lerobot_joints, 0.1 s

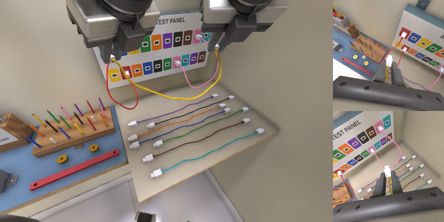R joints 134 29 -103 112 91 -74 76, 455 -55 289, 63 8 -78, 14 -99 1, 15. L joints 144 25 -109 118 -73 105 -51, 369 166 287, 38 53 -76, 79 -61 -3, 15. Torso joints 371. Base. Head 9 46. Camera 119 12 396, 69 11 -71, 15 -99 0
{"right_j1.pos": 134.4, "right_j2.pos": 28.7, "right_j3.pos": -103.2, "right_j4.pos": 112.2, "right_j5.pos": 91.2, "right_j6.pos": -74.1, "right_j7.pos": 76.1, "right_grip.pos": 13, "left_j1.pos": 143.8, "left_j2.pos": 25.0, "left_j3.pos": -109.1, "left_j4.pos": 117.6, "left_j5.pos": -73.3, "left_j6.pos": 105.3, "left_j7.pos": -50.9, "left_grip.pos": 13, "t1.pos": 371.4, "forward.pos": 0.0, "left.pos": 0.0, "turn_left.pos": 0.0, "pan.pos": 8.8, "tilt.pos": 45.6}

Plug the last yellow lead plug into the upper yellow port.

{"right_j1.pos": 132.6, "right_j2.pos": 24.9, "right_j3.pos": -101.0, "right_j4.pos": 108.0, "right_j5.pos": 92.0, "right_j6.pos": -72.8, "right_j7.pos": 71.8, "right_grip.pos": 0, "left_j1.pos": 144.0, "left_j2.pos": 34.9, "left_j3.pos": -110.6, "left_j4.pos": 122.2, "left_j5.pos": -82.9, "left_j6.pos": 103.3, "left_j7.pos": -62.1, "left_grip.pos": 0, "t1.pos": 371.3, "forward.pos": 0.1, "left.pos": 0.0, "turn_left.pos": 0.0, "pan.pos": 8.6, "tilt.pos": 45.5}
